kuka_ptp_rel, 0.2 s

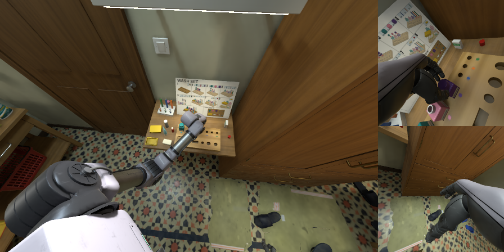R joints -41 21 129 5 -50 17, 270 -330 83, 0 0 -100, 100 0 0, 96, tips 15 -12 123, 26 105 124, 5 106 125, -16 106 122, -40 102 103. L joints 15 3 87 -1 -66 7, 567 302 100, -1 -1 -100, -99 -11 1, 33, tips 15 -23 124, 23 -71 125, 5 -71 125, -11 -40 65, -27 -37 59. Torso joints 539. Base. Head 45 60. Camera 207 47 856, 35 36 -87, 71 -70 0

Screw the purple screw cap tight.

R: PTP_REL {A1 0.11, A2 -0.05, A3 -0.02, A4 0.03, A5 -0.07, A6 -0.06}
L: PTP_REL {A1 2.23, A2 -5.04, A3 -5.85, A4 -19.27, A5 -2.86, A6 26.10}
L: GRIP(33.6)
